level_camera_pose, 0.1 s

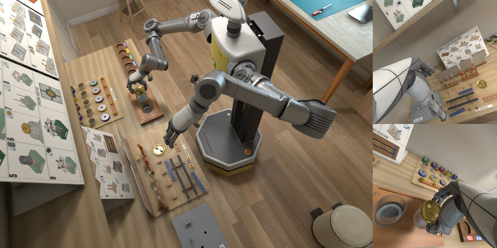R -384 1112 931, -1 100 0, -100 -1 -8, 59, tips 12 12 134, 26 88 136, 7 87 135, -11 47 60. L -79 763 429, -2 100 4, 84 0 53, 104, tips 9 10 133, 25 -112 135, 6 -113 135, -11 -113 131. Base. Camera 2061, -7 85 52, 100 8 0
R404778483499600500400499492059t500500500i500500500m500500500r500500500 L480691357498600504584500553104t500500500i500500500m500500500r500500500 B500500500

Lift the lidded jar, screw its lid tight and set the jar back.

R404772482499600501401499489045t501528495i498486498m500487498 L470685364492599515587499550104
